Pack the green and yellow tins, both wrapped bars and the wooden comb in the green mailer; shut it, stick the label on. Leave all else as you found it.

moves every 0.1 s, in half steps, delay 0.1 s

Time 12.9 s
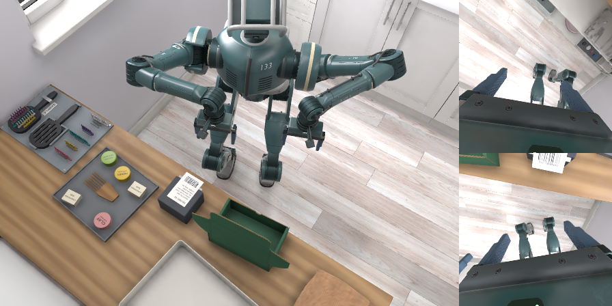C559 R489800445501600499402501519110e426759484 L564814446500600500402500519110e629747482

hold
R500498500 L500498500
R500490500e500490500 L500490500e500490500
R500480500e500480500 L500480500e500478500
R500470500e500470500 L500470500e500468500
R500464500e500462500 L500462500e500462500
R500456500e500456500 L500454500e500458500
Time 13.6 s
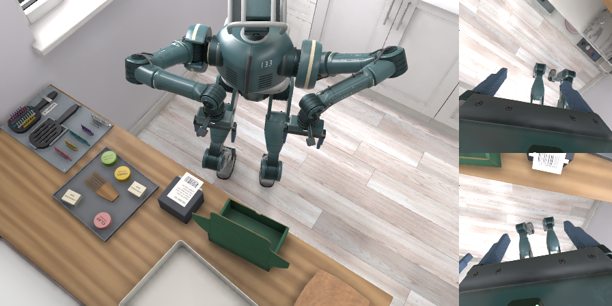C559 R489795445501600499402501519110e426752484 L564808446500600500402500519110e629741482

R500446500e501452502 L500446500e500454503
R500448500e503454500 L500450500e500456503
R500456500e500460500 L500458500e500460500
R500460500e500460500 L500460500e500460500
R500462500e500460500 L500462500e500460500
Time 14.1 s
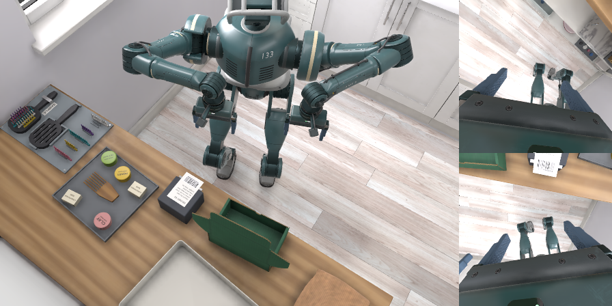C559 R489782445501600499402501519110e426740484 L564795446500600500402500519110e629729482

R500460500e500460500 L500460500e500460500
R500462500e500460500 L500462500e500460500
R500462500e500462500 L500464500e500460500
R500460500e500462500 L500460500e500460500
R500460500e500460500 L500458500e500460500
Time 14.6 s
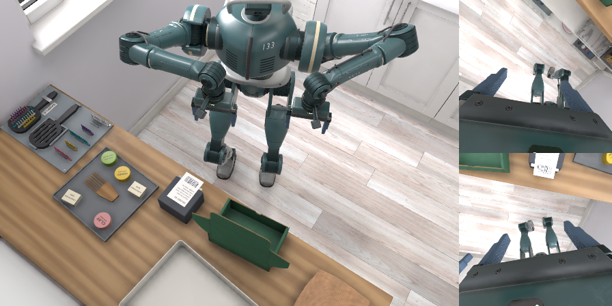C559 R489772445501600499402501519110e426732484 L564786446500600500402500519110e629721482

R500462500e500460500 L500462500e502462499
R500460500e500460500 L500462500e500460500
R500460500e500460500 L500460500e500460500
R500460500e500460500 L500460500e500460500
R500460500e500460500 L500460500e500460500
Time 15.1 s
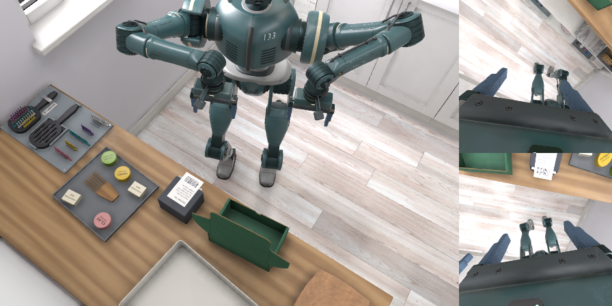C559 R489760445501600499402501519110e426719484 L564774446500600500402500519110e629708482

R500460500e500460500 L500460500e500460500
R500464500e500462500 L500462500e500462500
R500462500e500462500 L500462500e500462500
R500462500e500462500 L500464500e500462500
R500462500e500462500 L500462500e500460500
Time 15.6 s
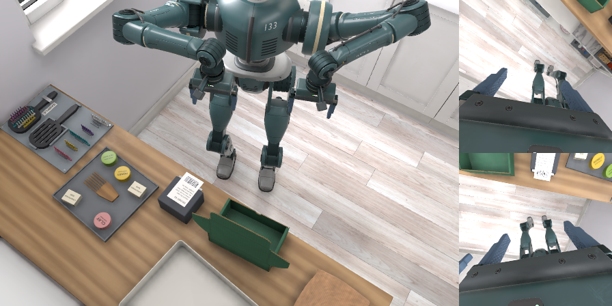C559 R489750445501600499402501519110e426708484 L564763446500600500402500519110e629697482

R500462500e500462500 L500462500e500460500
R500466500e499464498 L500466500e500462497
R500472500e497464500 L500472500e502464496
R500484500e497476500 L500484500e500476497
hold
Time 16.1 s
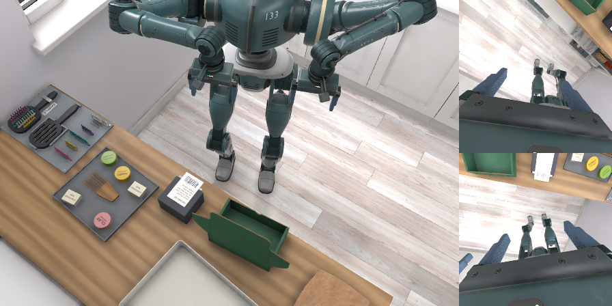C559 R489741445501600499402501519110e426699484 L564754446500600500402500519110e629688482

hold
hold
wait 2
L500498500
R503500500502502499500
R507500502502504496500
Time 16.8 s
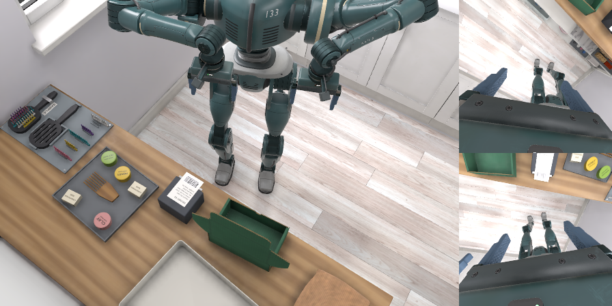C559 R489741445501600499402501519110e426699484 L564754446500600500402500519110e629688482

R512500505502508490500e495498504
R520500509504514483500e491496508
R529500513506520479500e491498508
R537498516510526474500e489498509
R544494518514532470500e486498511
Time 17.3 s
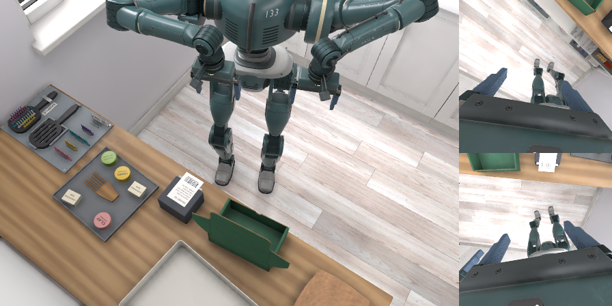C559 R495741447514599503406513532110e424699485 L564754446500600500402500519110e629688482

R549488519518538465500e485498513
R554480518522544461500e483498514
R557470515528548459500e481500515
R560462513536556455500e481498518
R559452509543560452500e478500521
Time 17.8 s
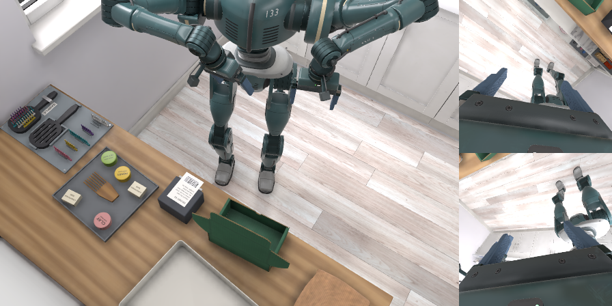C559 R509735452550586509435531570110e420698489 L564754446500600500402500519110e629688482

R556438498550566448500e477500522
R547428487558570445500e475500523
R535422474565572444500e473502524
R521418459574572442500e475504526
R504416442581574438500e476502528
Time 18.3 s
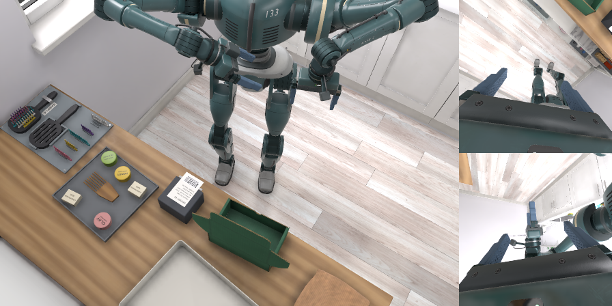C559 R521717448589546499503498600110e413698496 L564754446500600500402500519110e629688482

R486422429586574437500
R463430417590574433500
R438446409594574428500
R416468404595574427500
R396492405597574423500
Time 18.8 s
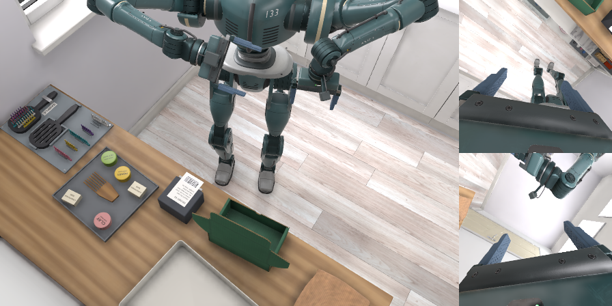C559 R511699427589505454529416545110e407699504 L564754446500600500402500519110e629688482

R382516416594574420500
R371544428592574419500
R366566447586574422500
R364586470583576424500e480510529
R368600494578576428500e484506528
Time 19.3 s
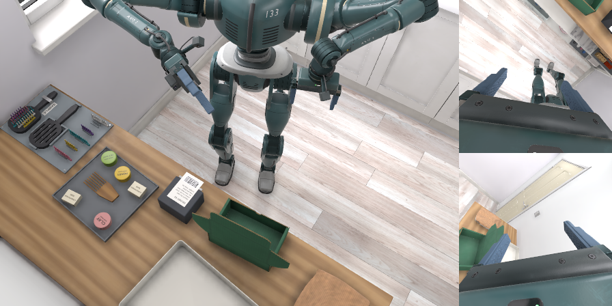C559 R478709409544514411458416466110e401702512 L564754446500600500402500519110e629688482

R377608518575576431500e484506528
R391612541567576437500e486508527
R405610558562574446500e488506526
R419606572560572453500e489508522
R434594583555568460500e490508519
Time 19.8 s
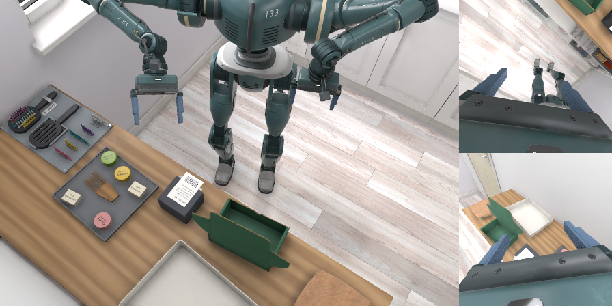C559 R448739418502558419403482484110e397704519 L564754446500600500402500519110e629688482

R446586591553564467500e490508519
R457572592546558475500e493506516
R464560589543552480500e494508515
R475546583537546485500e495506512
R483536574532540489500e495504509
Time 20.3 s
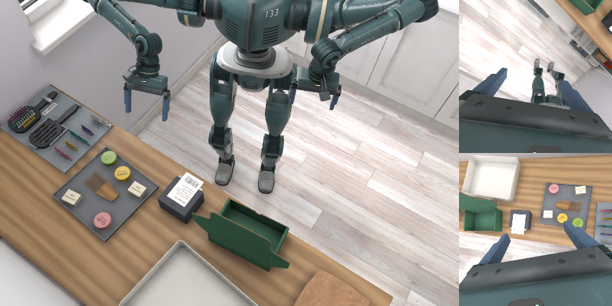C559 R435759442487589456407505537110e394707524 L564754446500600500402500519110e629688482

R488526561526532491500e496504508
R491518549521524493500e498504507
R494512536516518497500
R495508522510510500500
R499504511
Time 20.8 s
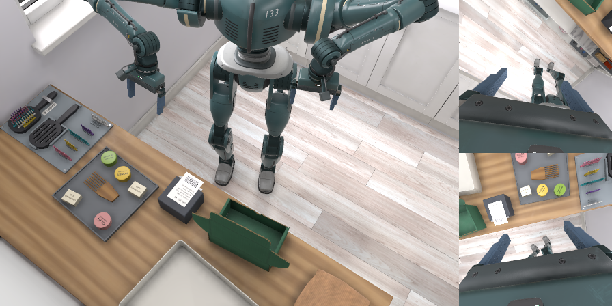C559 R433765456485596478419501559110e394708526 L564754446500600500402500519110e629687482

hold
R500500500500500500500
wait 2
B503502498
B512506494
R500500497 B523512488
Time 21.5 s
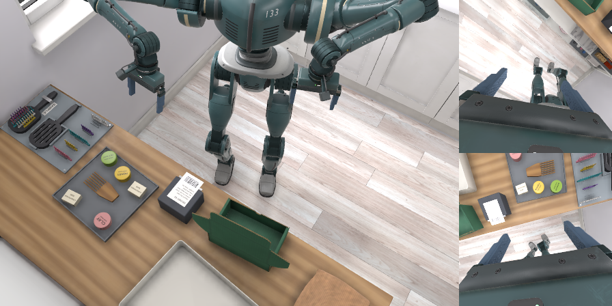C559 R433765457484596479420500560110e394708525 L564754445501600500402500520110e629687479

B534518482
B544522477
B551525474
B555528472
B556529471
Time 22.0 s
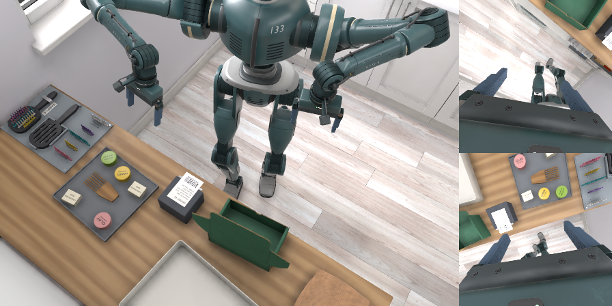C559 R432765441483596480425500566110e400708511 L562754419500600500404500527110e630687444

B556528471
B552526473
B546523476
B538519480
B528514485
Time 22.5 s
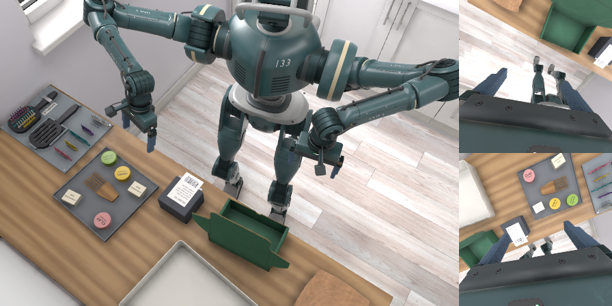C559 R430766419481597482432500573110e404708494 L557754384501600501407500537110e627687405

B518509490
hold
hold
hold
hold
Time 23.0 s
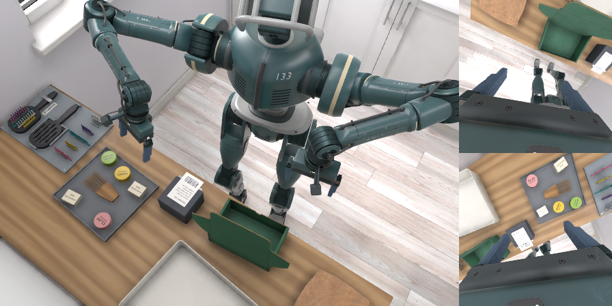C559 R429766415480597483434500575110e405708491 L555754378501600500408500539110e626687399

hold
hold
hold
R499506498500500500466 L499504496
R492542491498504501500e493526488 L500522469
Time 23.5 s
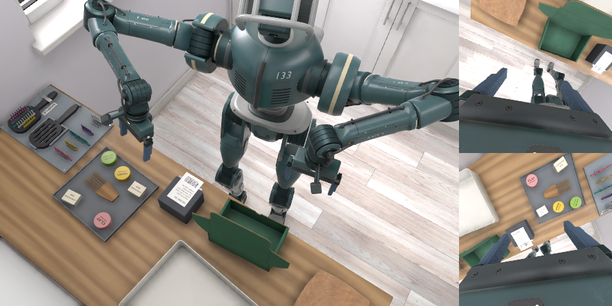C559 R429766415480597483434500575110e405708491 L555754377500600500408500539110e626687398

R486582483498510501500 L501542442498500501500
R482602481498512501500 L503552428494500502500
R480602482498510504500e491542474 L507554424488500505500
R475600489497508503500 L514554426484500506500
R467598498498506501500e492550494 L522552430481500508500
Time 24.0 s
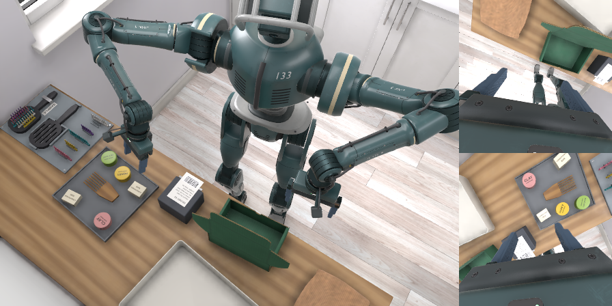C559 R425788411477596483440499580076e403719484 L556766361498600495408500539110e625693393

R457592514498506501500e493548511 L538550435478500511500
R449582529498504501500e492546538 L551546445473500512500
R443568547498504501500e495542556 L566538464472500510500
R438556556498504501500 L573528479473500512500
R448540553 L564516496478500511500
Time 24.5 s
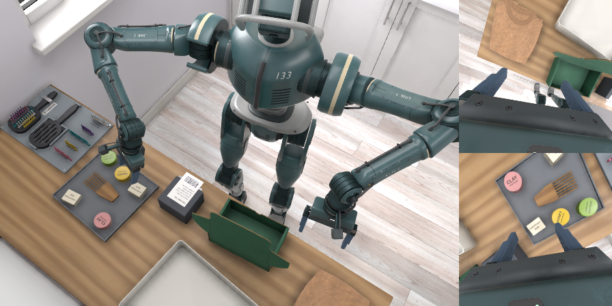C559 R413809417476596484444500583076e401729491 L568778347490596475408500539110e636703396

R459528547498502501500 L553510508482500507500
R462522542 L546506512484500506500
R459520544500502500500 L542502517485500504500e538666562
R458520550500502500500 L544498526487500506500e521662573
R456520554 L549496532487498506500e505634581
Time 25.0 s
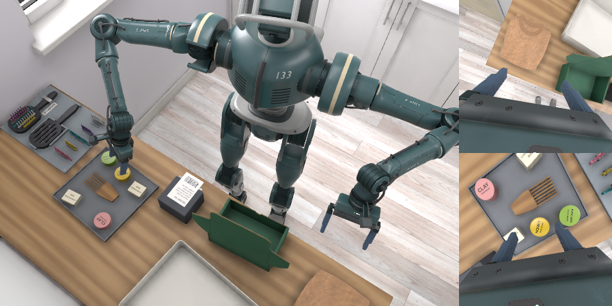C559 R399818431475595483446500584076e403734509 L583780349481589458408500540110e655746417

R450522562500502500500 L551492546487498503500e496612589
R444526570498504501500 L547486560490500503500e485598592
R456520554 L536490550494498502500
R481508524 L516496523
hold
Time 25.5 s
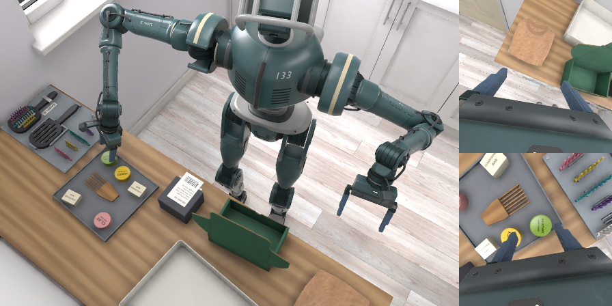C559 R387824447474595483447501585076e407735521 L595777362479584449408500539110e653767436

hold
R492536499503500500497
R486572499 L500498503
R489578499503500500497
R497560500e492512462
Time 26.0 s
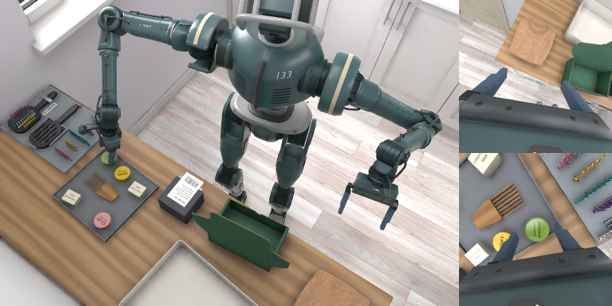C559 R385834446474595484447499585070e404735512 L595778361479584450408500539110e653767436

R501532502500500500497e497512484
hold
hold
R499498498500500500497
hold
